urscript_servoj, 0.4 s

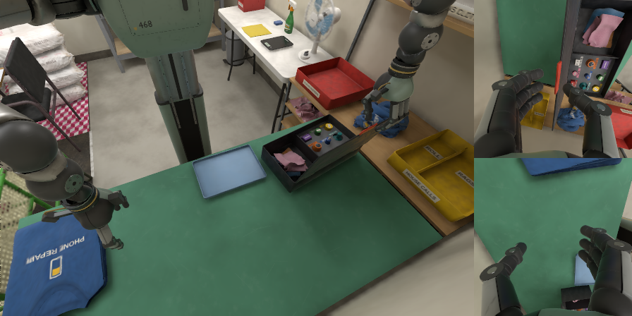R joints 101 43 -118 97 -69 5 -37, 539 -273 268, -1 0 -100, -100 0 1, 88, tips 0 -54 145, 23 51 147, 0 52 147, -23 52 147. L joints 121 68 -127 89 -76 8 118, 534 517 367, 13 2 -99, -98 -16 -13, 31, tips 0 25 145, 23 -24 147, 0 -24 147, -23 -24 146. Torso joints 906. Base. Camera 828 -50 820, -55 21 -81, 36 93 0
servoj([1.7644, 0.7521, -2.0613, 1.6966, -1.2026, 0.0957, -0.6455]) # right
rq_move(77) # right
set_thumb([0.000, -0.054, 0.145]) # right
set_index([0.023, 0.051, 0.147]) # right
set_middle([0.000, 0.052, 0.147]) # right
set_ring([-0.023, 0.052, 0.147]) # right
servoj([2.1190, 1.1923, -2.2152, 1.5555, -1.3253, 0.1318, 2.0679]) # left
rq_move(191) # left
set_thumb([0.000, 0.025, 0.145]) # left
set_index([0.023, -0.024, 0.147]) # left
set_middle([0.000, -0.024, 0.147]) # left
set_ring([-0.023, -0.024, 0.146]) # left
set_torso([0.906])
set_base([0.000, 0.000, 0.0000])

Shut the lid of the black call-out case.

servoj([1.7643, 0.7512, -2.0613, 1.6953, -1.2027, 0.0965, -0.6460]) # right
set_index([0.023, 0.052, 0.147]) # right
servoj([2.0941, 1.2017, -2.2155, 1.5660, -1.3003, 0.1164, 2.0736]) # left
rq_move(193) # left
set_thumb([0.000, 0.026, 0.145]) # left
set_ring([-0.023, -0.025, 0.146]) # left
set_base([0.000, 0.000, -0.0004])
